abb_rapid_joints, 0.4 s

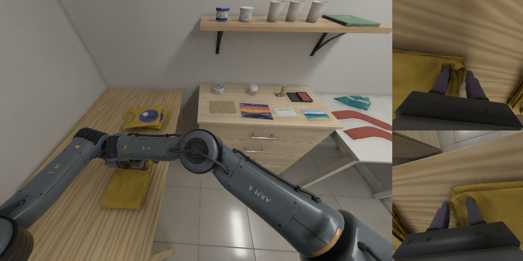R joints 95 -14 -125 45 -65 17 98, 626 31 34, 20 -7 -98, -82 54 -21, 40. L joints 92 9 -113 48 -63 10 11, 691 129 35, 22 -4 -97, 82 -53 21, 40. Torso joints 317. Base. Head -30 50. Camera 227 -39 666, 56 -32 -77, -50 -87 0
T_ROB_R: MoveAbsJ [95.3,-14.5,-125.0,45.0,-64.6,16.6,97.6], vmax, fine, tool0;
T_ROB_R: g_MoveTo 39.8;
T_ROB_L: MoveAbsJ [91.8,9.0,-113.0,48.0,-62.6,9.6,10.9], vmax, fine, tool0;
T_ROB_L: g_MoveTo 40.1;
Set_torso [316.8];
Set_base [0.0,0.0,0.0];
Set_head [-30.0,49.9];

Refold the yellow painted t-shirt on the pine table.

T_ROB_R: MoveAbsJ [94.6,-15.4,-126.7,41.0,-64.1,18.8,95.3], vmax, fine, tool0;
T_ROB_L: MoveAbsJ [90.1,5.0,-111.6,39.7,-64.1,10.6,6.8], vmax, fine, tool0;
Set_torso [318.3];
Set_base [0.0,0.1,0.0];
